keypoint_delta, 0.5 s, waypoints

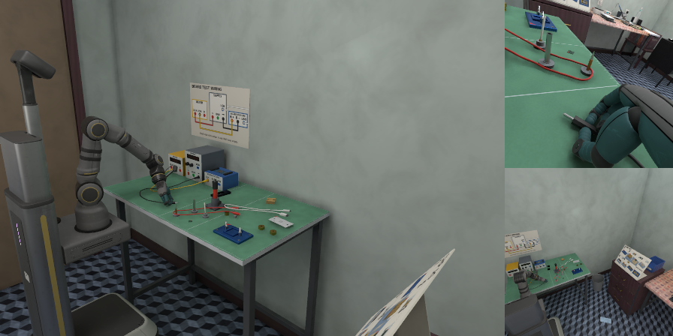R -348 653 1497, 44 90 0, 0 0 -100, 0, tips 15 29 89, 16 46 90, 5 36 60. Base. Camera 649, 1 30 95, 100 -2 0

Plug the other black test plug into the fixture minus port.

R500483500500500500500499500t501508497i502492496m500500495 B500500500
